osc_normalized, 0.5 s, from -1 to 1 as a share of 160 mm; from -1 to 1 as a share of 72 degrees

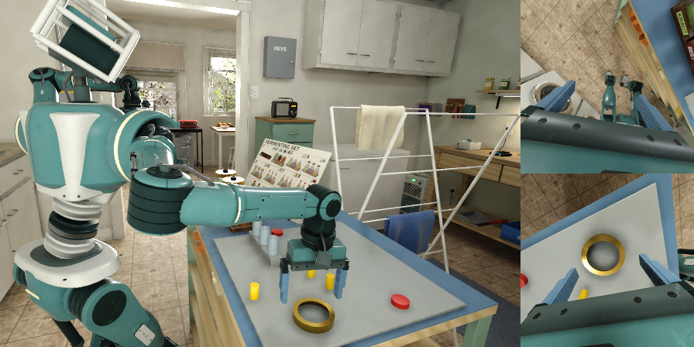R 101 -624 65, 1 2 -100, -63 77 1, 110. L 352 221 288, 0 0 -100, 0 -100 0, 110. Base. Camera -436 -784 469, 85 46 -25, 49 -87 3

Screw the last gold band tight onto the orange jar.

[-0.008, -0.007, -0.062, -0.003, 0.004, 0.006, -1.00, 0.000, 0.000, 0.000, 0.000, 0.000, 0.000, -1.00, 0.000, 0.000, 0.000]
